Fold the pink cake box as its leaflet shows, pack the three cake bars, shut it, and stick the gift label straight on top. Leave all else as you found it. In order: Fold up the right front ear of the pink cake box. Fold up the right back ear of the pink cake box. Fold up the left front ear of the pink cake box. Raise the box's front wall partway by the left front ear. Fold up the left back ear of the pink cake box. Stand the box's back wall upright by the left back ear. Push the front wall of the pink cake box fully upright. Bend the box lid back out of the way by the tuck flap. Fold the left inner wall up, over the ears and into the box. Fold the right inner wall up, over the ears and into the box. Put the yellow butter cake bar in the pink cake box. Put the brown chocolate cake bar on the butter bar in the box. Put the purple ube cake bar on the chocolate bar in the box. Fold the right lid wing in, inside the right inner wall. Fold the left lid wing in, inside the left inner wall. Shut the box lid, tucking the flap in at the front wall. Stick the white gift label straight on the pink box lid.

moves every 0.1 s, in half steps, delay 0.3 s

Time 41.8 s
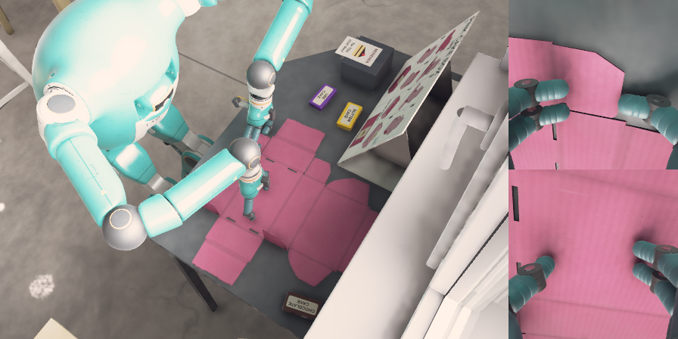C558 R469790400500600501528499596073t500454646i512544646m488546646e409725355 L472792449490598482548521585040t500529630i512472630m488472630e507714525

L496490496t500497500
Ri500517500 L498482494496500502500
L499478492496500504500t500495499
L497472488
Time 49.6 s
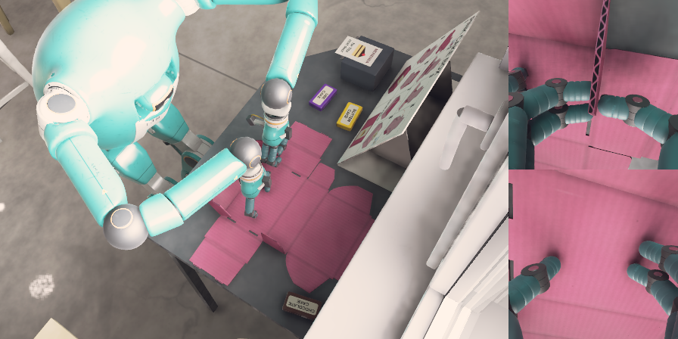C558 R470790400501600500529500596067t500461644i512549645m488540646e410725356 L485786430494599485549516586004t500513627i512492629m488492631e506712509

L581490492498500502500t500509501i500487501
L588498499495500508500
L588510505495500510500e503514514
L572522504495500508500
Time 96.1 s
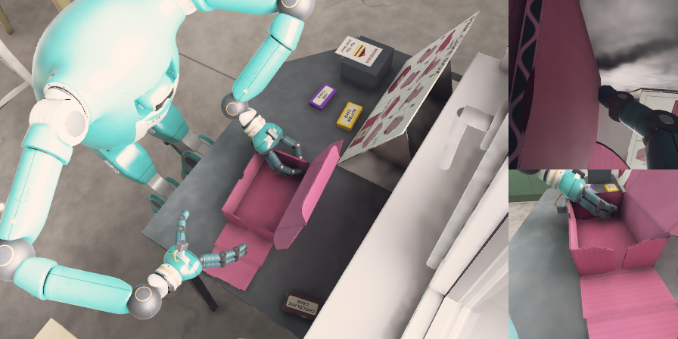C558 R446769370555529578582500443126t500413638i512586639m488586639e344736345 L498788423567556450558503582006t500512645i512488645m488490646e501710494

L500514500509498509500
L502510500519498520500
L502506500522498526500
L500506502522498528500
L498510502519492518500
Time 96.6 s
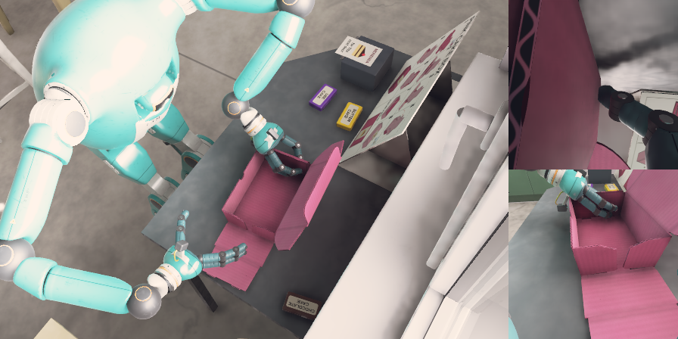C558 R446769370555529578582500443126t500413638i512586639m488586639e344736345 L498787423563562454557503582006t500512645i512488645m488490646e501707495

L494514502514486505500
L492516503512482499500
L492516503512482499500e485504459
Le488500471
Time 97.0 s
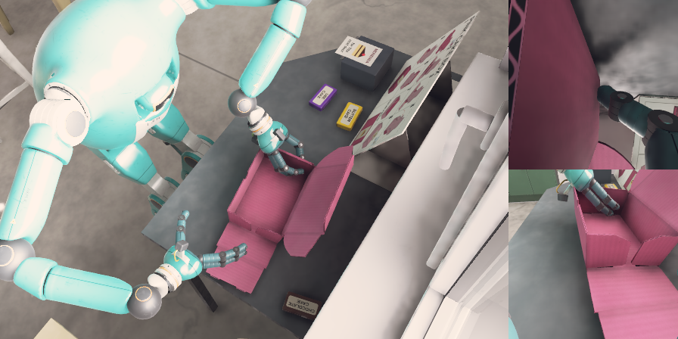C558 R446769370555529578582500443126t500413638i512586639m488586639e344736345 L499786422559572463553501585006t500511645i512487645m488490646e501703495

hold
hold
L502506502502498500500
hold
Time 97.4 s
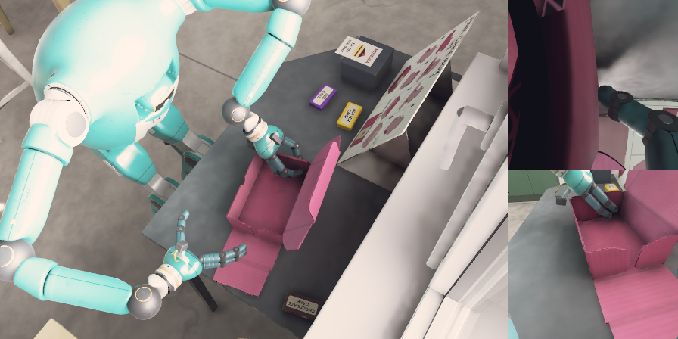C558 R446769370555529578582500443126t500413638i512586639m488586639e344736345 L498787423562573471546496589006t500511645i512487646m488490645e499703490

L500506502502500500500
hold
L500500502505500492500
L500494502509500483500
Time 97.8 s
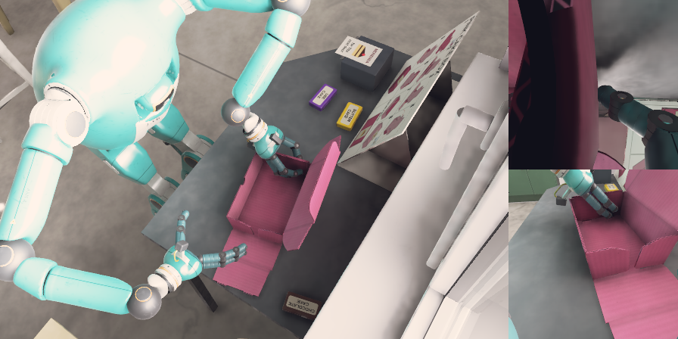C558 R446769370555529578582500443126t500413638i512586639m488586639e344736345 L498787423562573471546496589006t500511645i512487646m488490645e498703489

L498492500510502479500
L498492498510502479500t500496498i500505499m500502500
Lt500495498m500502500
L500498500
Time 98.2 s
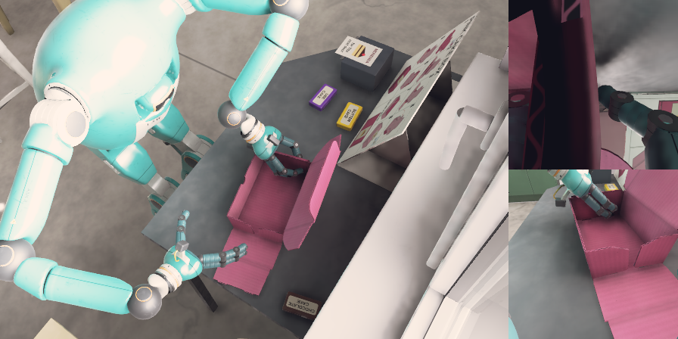C558 R446769370555529578582500443126t500413638i512586639m488586639e344736345 L498786423569568474545487588006t500512645i512487646m488490645e496703485

L500500500500500498500i500506498
Lm500503499
hold
hold
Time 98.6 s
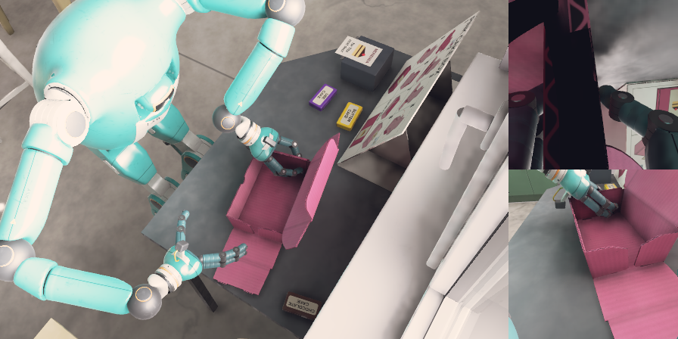C558 R446769370555529578582500443126t500413638i512586639m488586639e344736345 L498785423573564475545483588006t500512645i512487646m488490646e495703482

L500506502498500496500
L500512502497500492500
L498516500497502488500
L500520502497502488500
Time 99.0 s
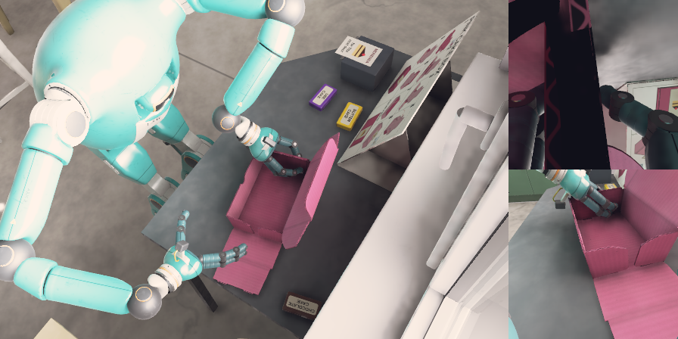C558 R446769370555529578582500443126t500413638i512586639m488586639e344736345 L498786423573563475545483588006t500512645i512487646m488491646e495704482

L500526502497502488500i500504499m500503499
L500532504495500486500
L500532504497500484500
L502532506
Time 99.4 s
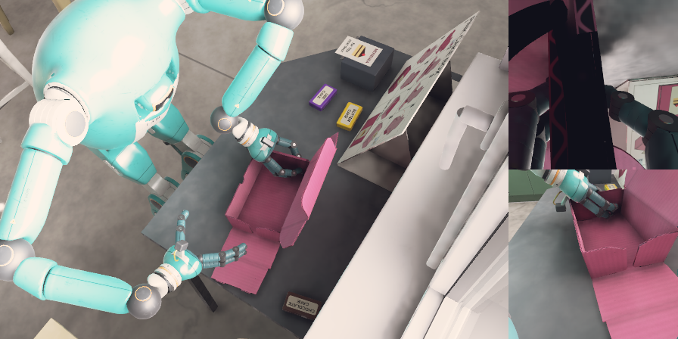C558 R446769370555529578582500443126t500413638i512586639m488586639e344736345 L497786422575560473545483587006t500512645i512488646m488491646e494705481

hold
R502500498
hold
hold
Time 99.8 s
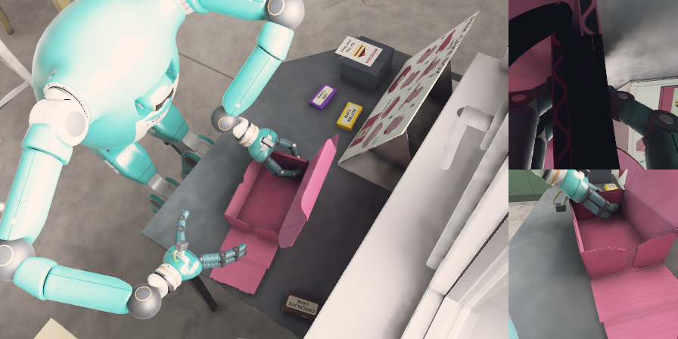C558 R446769370555529578582500443126t500413638i512586639m488586639e344736345 L497786422574561472546484587006t500513645i512488646m488491646e495705481

L502532506
L502536506
L502538506
L502540506
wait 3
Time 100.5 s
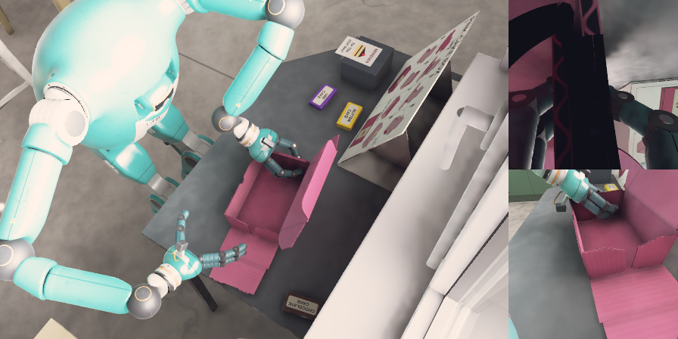C558 R446769370555529578582500443126t500413638i512586639m488586639e344736345 L497786422574562472547484587006t500513645i512488646m488491646e495705482

R515516487494490504500t500496497i500504497m500505496e532524499 L501528508t500493497i500504499m500504499
R532532476485478507500t500491492i500510493m500511493e570542497 L501520508t500492497i500505499
R546542476479474510500t500491493e594538497 L501512508m500505498e483518467
R554546482477478512500 L502506506
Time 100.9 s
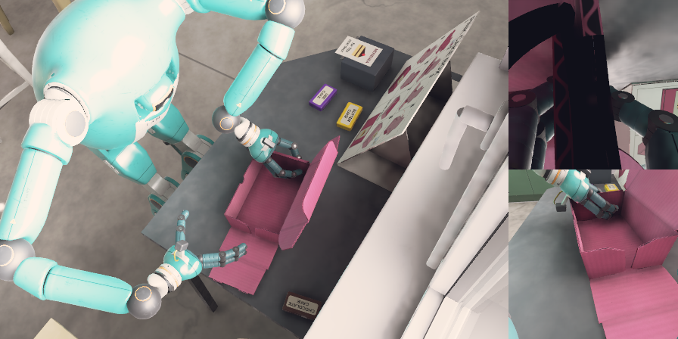C558 R446770369552531579583500445126t500412637i512587639m488586639e346738345 L497786422573562472547484587006t500513645i512488646m488491646e495705482

R560546501479486510500 Li500506498
R563542521483494509500i500502499 L502510504
R553536538
R542526547
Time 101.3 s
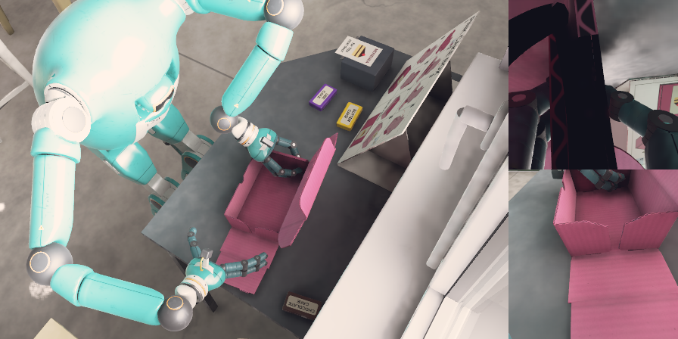C558 R457780366536546581591500459126t500403631i512595633m488596633e366745345 L497785422576559472545483587006t500512645i512488646m488491646e494704480

R530520551
R524516548
R514510531
hold
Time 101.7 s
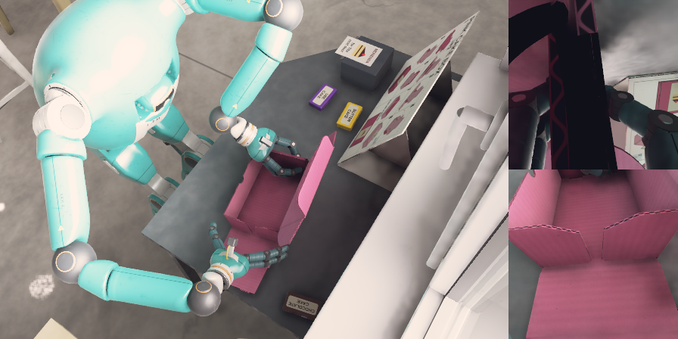C558 R466786376535550579592500460126t500403631i512596632m488596633e374749347 L497785423577558472545482588006t500512645i512488646m488491646e494704480

hold
hold
Rt500505504i500495503m500496502
Rt500513510i500487509m500488508
hold
